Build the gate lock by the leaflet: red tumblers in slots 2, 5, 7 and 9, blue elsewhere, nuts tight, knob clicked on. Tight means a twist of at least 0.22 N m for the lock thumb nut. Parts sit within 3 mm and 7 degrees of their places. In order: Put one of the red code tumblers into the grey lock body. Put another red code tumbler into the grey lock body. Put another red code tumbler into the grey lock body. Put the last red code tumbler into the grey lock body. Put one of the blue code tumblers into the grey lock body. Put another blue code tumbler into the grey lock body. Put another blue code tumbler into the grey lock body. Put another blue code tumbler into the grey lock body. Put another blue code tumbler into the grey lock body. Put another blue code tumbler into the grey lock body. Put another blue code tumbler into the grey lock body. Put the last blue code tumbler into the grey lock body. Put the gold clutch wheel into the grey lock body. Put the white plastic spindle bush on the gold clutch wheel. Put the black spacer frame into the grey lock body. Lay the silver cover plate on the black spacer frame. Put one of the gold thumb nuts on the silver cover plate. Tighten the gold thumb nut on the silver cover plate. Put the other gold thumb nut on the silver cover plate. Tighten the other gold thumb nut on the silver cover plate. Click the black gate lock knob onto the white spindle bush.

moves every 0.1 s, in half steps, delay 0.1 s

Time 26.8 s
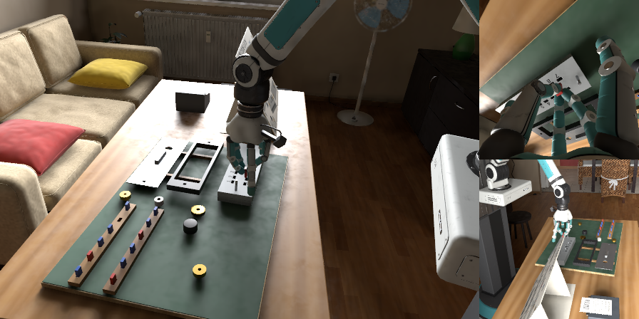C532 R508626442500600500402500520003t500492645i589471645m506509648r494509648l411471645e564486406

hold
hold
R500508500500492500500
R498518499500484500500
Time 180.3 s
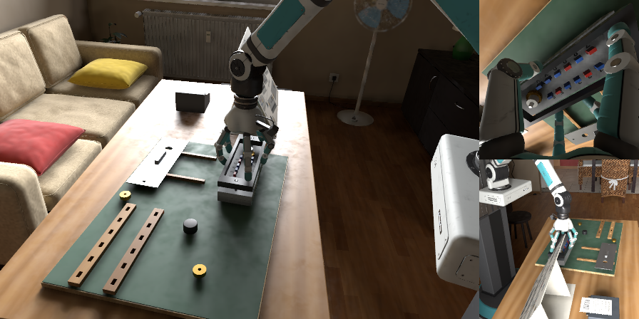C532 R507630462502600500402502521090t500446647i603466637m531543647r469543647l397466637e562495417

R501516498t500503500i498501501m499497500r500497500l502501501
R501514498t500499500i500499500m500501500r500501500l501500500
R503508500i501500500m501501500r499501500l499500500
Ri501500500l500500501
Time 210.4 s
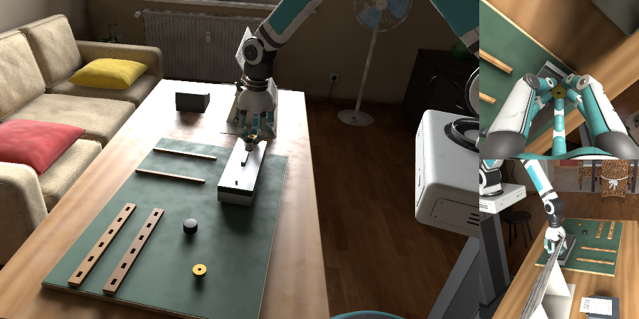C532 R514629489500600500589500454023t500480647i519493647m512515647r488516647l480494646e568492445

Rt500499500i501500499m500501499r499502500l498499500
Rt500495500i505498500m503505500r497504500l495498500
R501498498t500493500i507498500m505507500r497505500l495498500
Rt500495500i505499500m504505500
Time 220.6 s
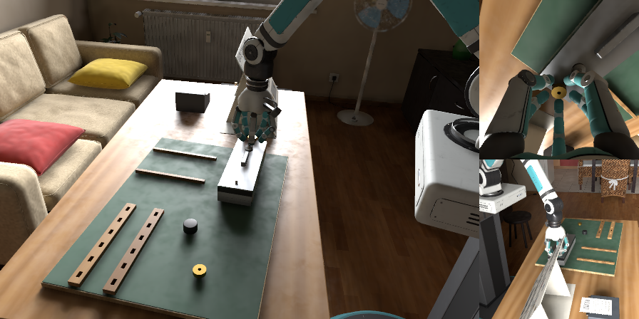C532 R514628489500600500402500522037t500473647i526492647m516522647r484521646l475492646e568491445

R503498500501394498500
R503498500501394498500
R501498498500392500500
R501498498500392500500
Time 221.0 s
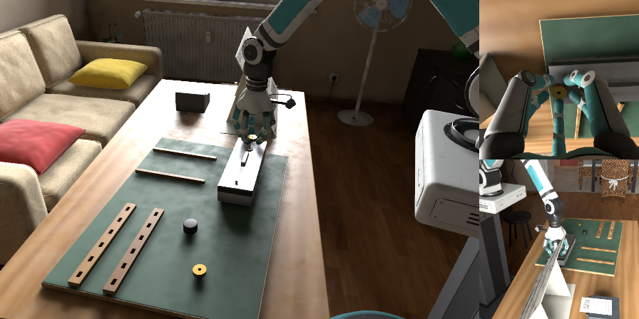C532 R514628489500600500416500445037t500473647i526492647m516522647r484521646l475492646e568491445

R503500500500394500500
R503498500500394500500t500502500i498500500m499499500r501500500l501500500
R503498500500392500500t500505500i495501500m497496500r503497500l504501500
R501498498500392500500t500506500i495502500r503496500
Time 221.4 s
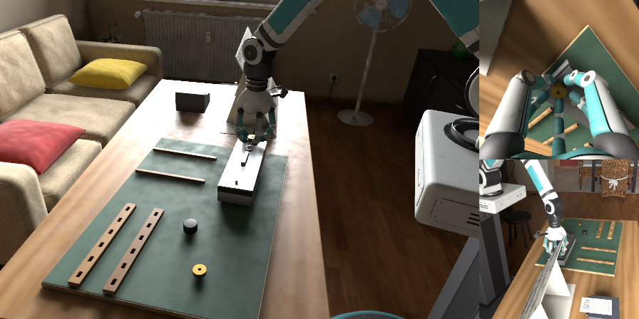C532 R514628489500600500480500402036t500474647i525492647m515521647r484521647l475492646e568491445

R500498500500392500500t500506500i495502500m497495500r503496500l505501500
R502498501500394500500t500506500i494502500m497495500r503496500l505501500
R503500500500420500500t500506500i494502500m497495500r503496500l505501500
R503500500499464502500t500500499i494502500m496495500r503496500l505502500
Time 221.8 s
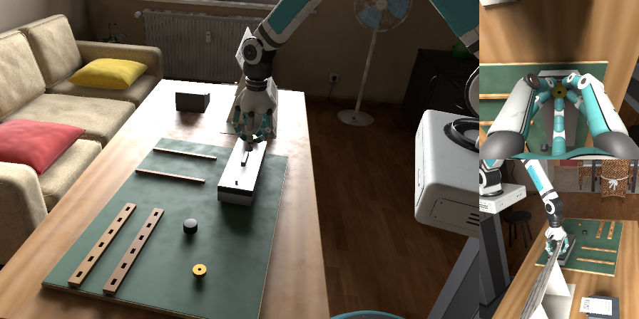C532 R514628489500600500554500416024t500480648i519494647m512516647r488517647l480493647e568491445

R501500498499518502500i499500499m500499499r500500499l503501500
R501500498500570500500t500507497i494502496m496494496r503496497l504502497
R501502498500600500500t500511496i489504494m494491494r506492495l509503495
R501500498500608500500t500512495i486506492m491489492r507488493l512503493
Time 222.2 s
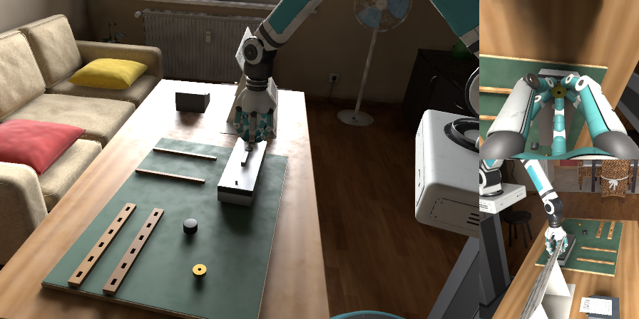C532 R514628489500600500533500405022t500481647i517493647m512515647r489517647l482495647e568491445

R501500498500608500500l512502494
R501500498500608500500i487507493m491489493
R501498498500608500500r505488494l512501494
R501498498500610500500i488507493
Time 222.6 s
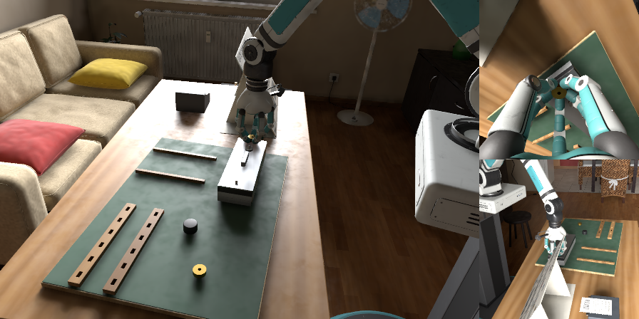C532 R514628489500600500455500410021t500482647i516494647m511515647r490516646l482495646e568491445

R501500498500608500500
R501500498500608500500
R500498500499608502500
R500500500500608503500
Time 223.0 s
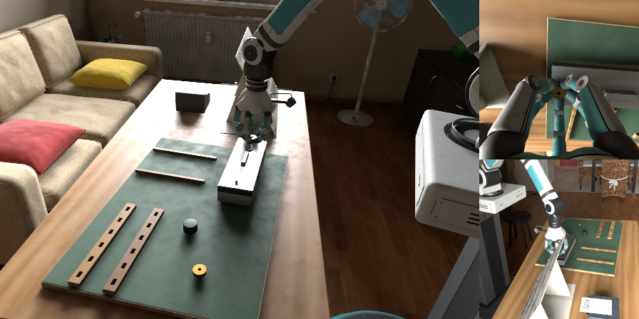C532 R514629489500600500405500470021t500482647i516494647m510515647r489516646l482494646e568491445

R500500500502608501500
R500498500500606500500
R502500501499606502500
R502500501499608502500
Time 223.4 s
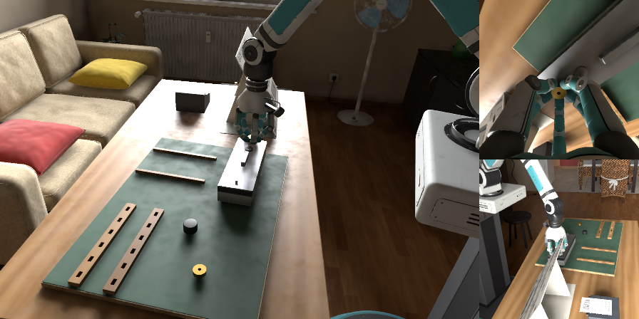C532 R514629489500600500412500547021t500482647i516494647m510515647r489516646l482494646e568491445

R503498500500608500500i489508493r505487493l513501493
R503500500500608500500
R503500500500608500500
R503500500500608500500
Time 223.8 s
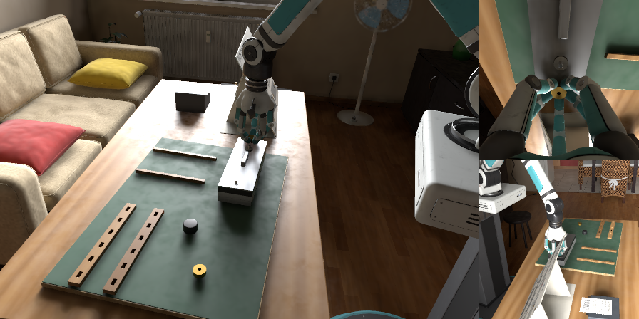C532 R514629489500600500472500596021t500482647i516495647m510515647r488516646l482494646e568492445

R503500500500608500500
R503500500500608500500
R503500500500608500500
R504500498502606501500
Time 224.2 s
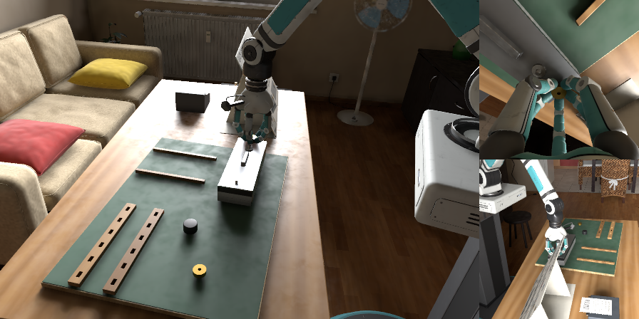C532 R514629489500600500549500587021t500482647i516495647m510515647r488516646l483494646e568492445

R504500498502606501500m494488493l513502493
R504500498500608500500
R504500498499608502500
R504500498500608500500
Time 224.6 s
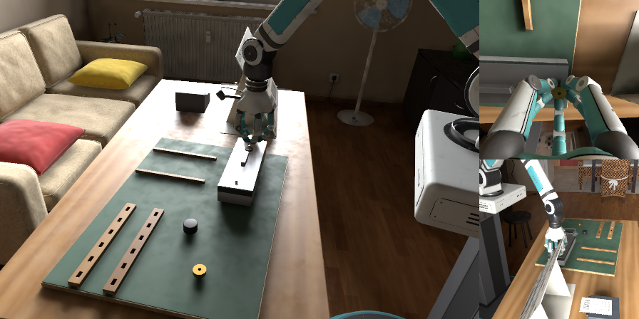C532 R514629489500600500597500526021t500482647i517495647m510515647r488516646l483494646e568491445

R502500497500608500500
R502500497500594500500t500507497i492504496m496492496r504492496l508502496
R502500497500554500500t500502499i498501499m499498499r501498499l502500499
R501500498500518500500t500499500i501500500m500501500r499500500l499500500
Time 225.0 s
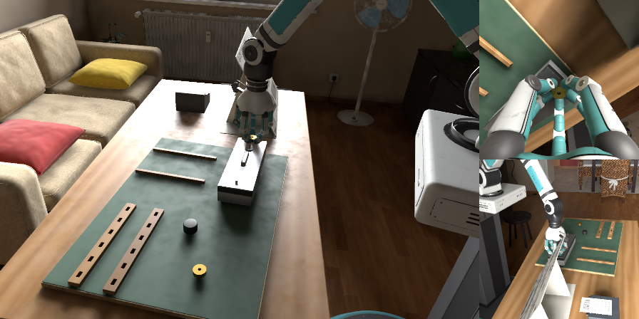C532 R514629489500600500590500457021t500481647i517494647m511515647r489516646l482494646e568491445

Rm500501500r499500500
R501500498t500499500i501501500m500501500r499500500
Rm500501500r499501500l499499500
Rt500497499i503500499m502503499r497503499l496498499
Rt500492499i508498499m504506499r496506500l493497500
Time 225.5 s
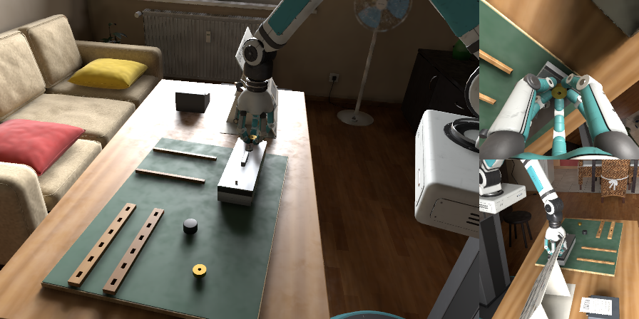C532 R514629489500600500589500454025t500479648i519494647m512517647r487517647l481493646e568492445

Rt500493499i508498499m504505500r497505500l494498500
Rt500497500i505498500m503503500r498502500l497500501
Ri501499500
hold
